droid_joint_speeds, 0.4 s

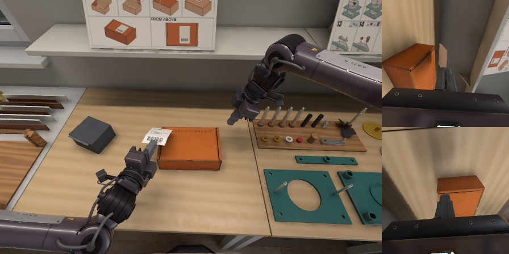R joints 90 40 -95 81 -72 15 44, 560 -144 150, 1 34 -94, -100 1 0, 0. L joints 47 57 -114 131 71 -35 -58, 452 122 161, 94 -24 -24, 24 -4 97, 0. Torso joints 743. Base. Head 0 51. Camera 132 1 648, 63 0 -78, 0 -100 0

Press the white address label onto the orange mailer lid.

[-0.01, -0.04, 0.01, 0.01, 0.01, -0.02, 0.04, 1.00, -0.80, -1.11, 0.86, -0.51, 0.33, -0.10, -0.98, 1.00, -0.002, 0.000, 0.000, 0.000, 0.00, 0.00]
